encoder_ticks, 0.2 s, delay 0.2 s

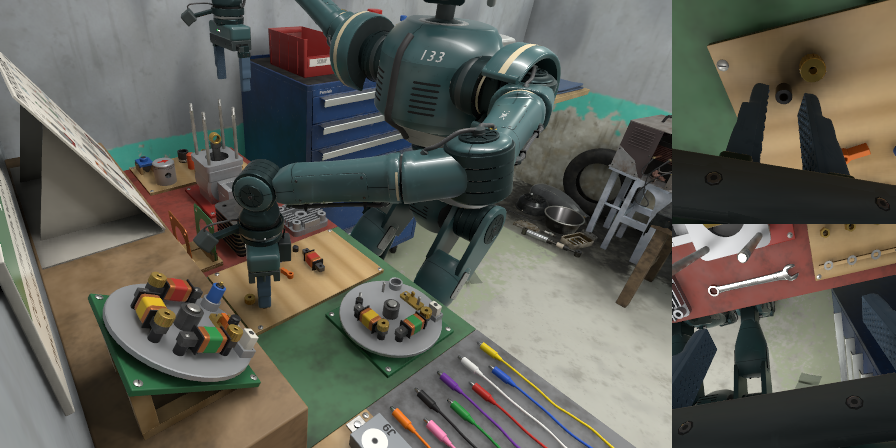R joints -14 121 28 117 -58 87 -143, 356 -322 259, 0 0 -100, 0 -100 0, 110. L joints 87 25 -100 74 -89 78 -158, 547 132 29, 0 -1 -100, -45 -90 1, 24. Torso joints 350. Base. Camera 805 614 525, -54 -64 -54, -78 62 5
1889,3422,2372,3377,1386,3034,425,110,3038,2331,908,2885,1036,2935,254,24,350,0,0,2048

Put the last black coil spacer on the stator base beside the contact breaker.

1889,3422,2372,3377,1386,3034,425,110,3023,2327,903,2874,1027,2920,250,24,350,0,0,2048
